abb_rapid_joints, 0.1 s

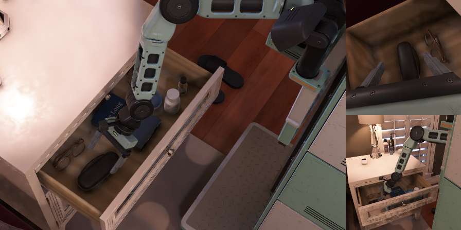R joints -33 83 25 88 -11 -21 143, 562 401 674, 15 65 -75, 98 -22 1, 97. Torso joints 695. Camera 57 910 2216, 23 -43 -87, -82 -56 6
MoveAbsJ [-33.5,82.7,24.8,88.0,-10.9,-20.6,143.5], vmax, fine, tool0;
g_MoveTo 97.1;
Set_torso [694.8];

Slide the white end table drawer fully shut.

MoveAbsJ [-36.8,73.3,22.1,99.4,-3.3,-25.7,145.4], vmax, fine, tool0;
g_MoveTo 70.1;
Set_torso [693.8];
